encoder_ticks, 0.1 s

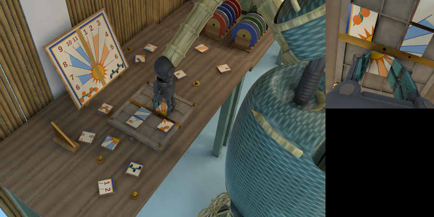R joints 120 20 47 123 -79 -50 -13, 565 -7 42, 0 0 -100, 98 18 0, 56. Torso joints 651. Base. Camera -109 682 1095, 47 -48 -74, -71 -71 0
3414,2280,2583,3446,1146,1481,1902,56,651,0,0,2048

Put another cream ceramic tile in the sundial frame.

3415,2280,2583,3447,1146,1482,1903,71,651,0,0,2048
